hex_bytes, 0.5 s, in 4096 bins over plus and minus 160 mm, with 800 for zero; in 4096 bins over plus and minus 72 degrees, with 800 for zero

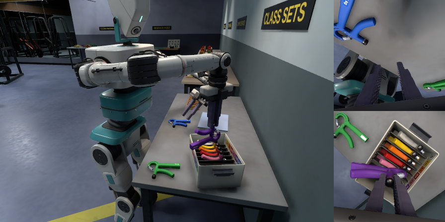R 188 361 685, 0 100 1, 88 0 48, 17. L 114 491 1037, -60 77 -22, 58 22 -79, 34. Base. Camera 606, 0 40 92, 100 1 0

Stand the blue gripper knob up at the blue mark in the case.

5AD95C8CC8047FEAB6FF3CC83F387F8A9A8BC18BBE800800800
